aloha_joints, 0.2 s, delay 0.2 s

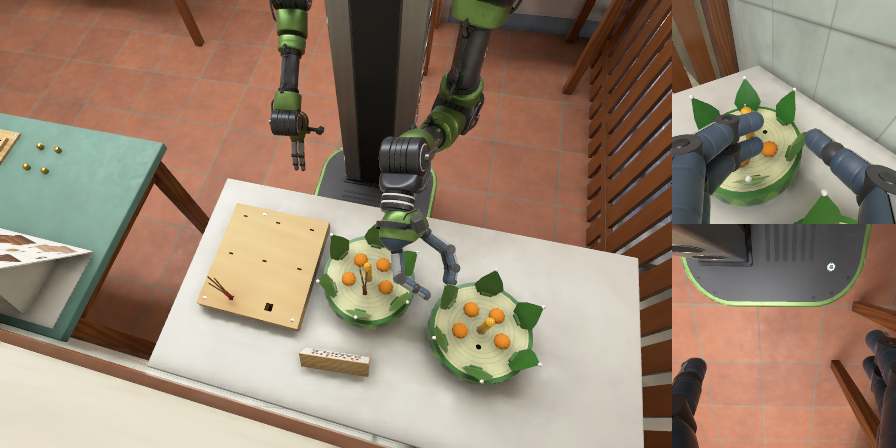R joints -7 -49 110 1 -102 1, 33 -225 582, -1 0 -100, 100 10 -1, 126, tips 0 -75 146, 12 74 147, -12 74 147. L joints -16 -9 136 -22 -59 122, 535 242 992, 64 67 -39, 71 -70 -3, 33, tips 0 26 146, 12 -25 146, -12 -24 147. Torso joints 536. Base. Camera 774 187 1713, -39 -19 -90, -25 96 -9
[-0.287, -0.155, 2.382, -0.388, -1.033, 2.132, 0.26, 0.000, 0.026, 0.146, 0.012, -0.025, 0.146, -0.012, -0.024, 0.147, -0.117, -0.849, 1.919, 0.012, -1.778, 0.017, 1.00, 0.000, -0.075, 0.146, 0.012, 0.074, 0.147, -0.012, 0.074, 0.147, 0.536, 0.000, 0.000, 0.000]

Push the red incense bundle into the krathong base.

[-0.470, -0.145, 2.440, -0.196, -0.969, 1.882, 0.26, 0.000, 0.025, 0.146, 0.012, -0.024, 0.146, -0.012, -0.024, 0.146, -0.117, -0.849, 1.919, 0.012, -1.778, 0.017, 1.00, 0.000, -0.075, 0.146, 0.012, 0.074, 0.147, -0.012, 0.074, 0.147, 0.536, 0.000, 0.000, 0.000]
